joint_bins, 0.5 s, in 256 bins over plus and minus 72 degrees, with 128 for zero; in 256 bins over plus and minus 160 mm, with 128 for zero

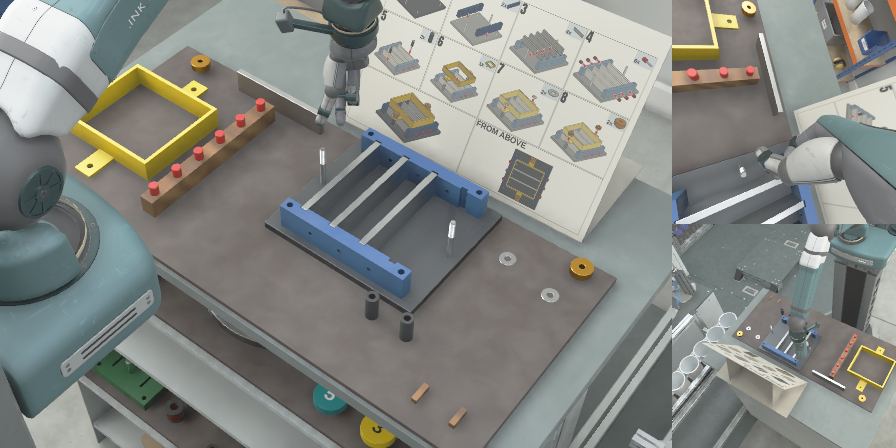R joints -4 57 87 32 -30, 587 37 114, -43 -33 -84, 71 45 -54, 0, tips 48 51 116, 20 43 115, 6 40 64. Torso joints 835. Base. Camera -243 -622 1079, 52 42 -74, 63 -78 0

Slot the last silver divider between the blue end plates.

107 156 76 158 89 0 128 128 128 128 128 128 128 128 128 128 128 128 128
